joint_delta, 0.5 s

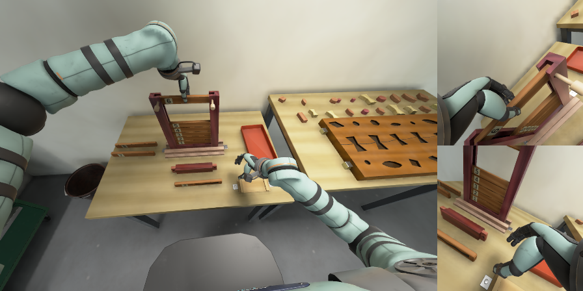R joints 15 37 -28 134 47 -91 87, 401 -125 837, 1 39 -92, 100 -3 0, 49, tips 13 8 104, 18 70 106, 3 70 106. L joints 96 41 -68 81 99 -94 87, 602 54 1028, -15 -4 -99, -99 7 14, 7, tips 13 -30 105, 19 -50 104, 3 -49 102. Torso joints 228. Base. Camera 147 -10 1344, 59 -8 -80, -11 -99 2

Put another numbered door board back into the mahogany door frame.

R500500500500500501500499t500500500i500500500m500500500 L411498469569316592551493t500488496i499506498m500505498 B500500500
